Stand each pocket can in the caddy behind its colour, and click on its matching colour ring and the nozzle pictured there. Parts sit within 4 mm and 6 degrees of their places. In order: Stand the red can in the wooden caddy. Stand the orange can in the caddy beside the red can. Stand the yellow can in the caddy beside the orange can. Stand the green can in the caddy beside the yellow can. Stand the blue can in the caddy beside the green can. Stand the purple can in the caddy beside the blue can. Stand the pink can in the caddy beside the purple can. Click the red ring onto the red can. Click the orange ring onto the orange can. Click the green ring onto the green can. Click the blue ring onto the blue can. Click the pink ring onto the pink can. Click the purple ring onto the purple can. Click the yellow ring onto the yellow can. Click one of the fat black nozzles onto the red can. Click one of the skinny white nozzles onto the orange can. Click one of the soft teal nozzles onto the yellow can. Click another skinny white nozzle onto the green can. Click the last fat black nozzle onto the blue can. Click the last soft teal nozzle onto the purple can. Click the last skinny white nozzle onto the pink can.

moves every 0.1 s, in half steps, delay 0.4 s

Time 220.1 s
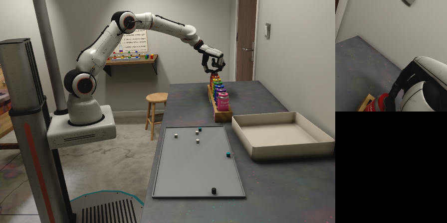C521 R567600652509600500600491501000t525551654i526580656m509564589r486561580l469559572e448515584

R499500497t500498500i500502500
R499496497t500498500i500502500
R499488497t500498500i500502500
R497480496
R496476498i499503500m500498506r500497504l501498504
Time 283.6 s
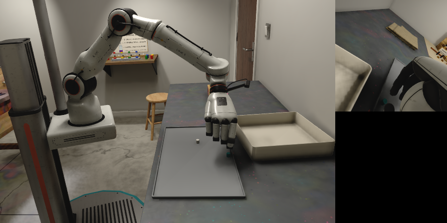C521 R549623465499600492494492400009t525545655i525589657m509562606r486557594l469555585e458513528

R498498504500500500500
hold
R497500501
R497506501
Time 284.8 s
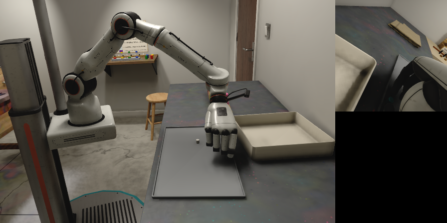C521 R548632462499600491495491401009t525545655i525589657m509562606r486557594l469555585e461516526

hold
Rt500501501i500497500
R497498501t500504501i500495500
Ri500495500
Rt500504500i500495500
Rt500503500i501495500
Ri501494500
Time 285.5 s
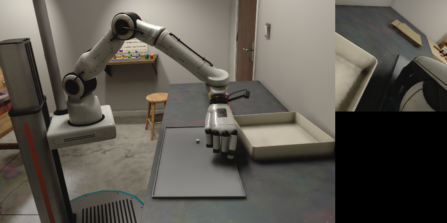C521 R549633462500600491495491401009t524545654i525589657m509562606r486557594l469555585e461517526

Rt500498500i500499499
Rt500501499i500498498m500500499r500500499l501500499
Rt501504498i501495497m500500495r500500496l501501496
Rt501507497i501493497
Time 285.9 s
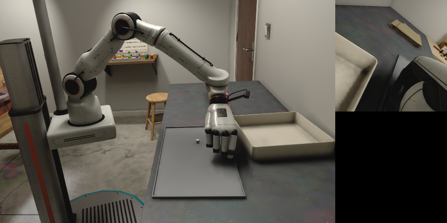C521 R548633463500600491495491401001t524550654i526583657m509562606r486557594l469555585e461517526

Rm500500495r500500496l501501496
Rt501507497i501494497m500500496r500500496l501501496
R497496501m500500496r500500496
R498486504t501507498m500500496r500501496l500501497
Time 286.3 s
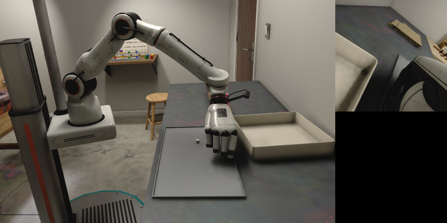C521 R548633462499600491495491401000t524550654i526581656m509562605r486557593l470555584e461517526

R499474511m500500496r500501496l500501497
R500462527m500500496r500501496l500501497
R503454544500498500500m500500496r500501496l500501497
R506448565500490500500m500501496l500501497
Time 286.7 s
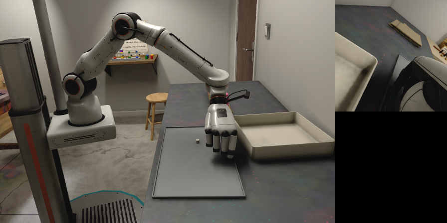C521 R548633462499600491495491401000t525551653i526580656m509562598r486557587l470557578e461517526

R508448579500480500500r499502498
R507450583500472500500
R506460576500468500500
R505466569502466501500m500501499r500502499
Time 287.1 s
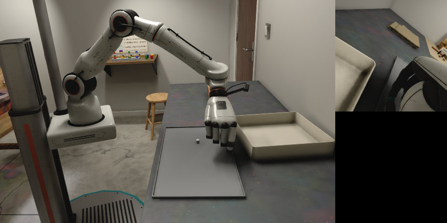C521 R549627466500600491495491401000t525551654i526580656m509562593r486558583l470558575e458513529

R506470565502464501500
R506470561502462501500
R504474560502464501500
R505474558503464499500
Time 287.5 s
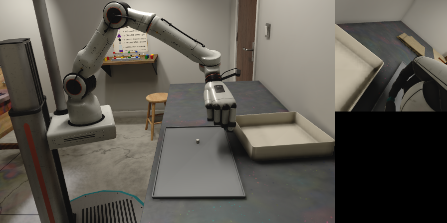C521 R551616485502600490514490401000t525551654i526580656m509563590r486560580l469559572e450505536

R504476557501464498500
R504476555501464498500
R504476555502464501500
R505476554502464501500
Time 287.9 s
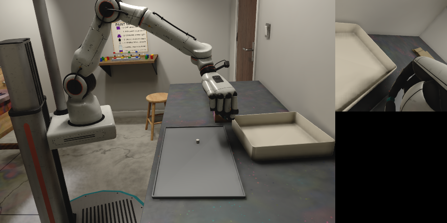C521 R553610498503600491540491409000t525551654i526580656m509564589r486561580l469559572e442500540

R505478554503464499500
R504478555503464499500
R504478555503464499500
R504478555501464498500
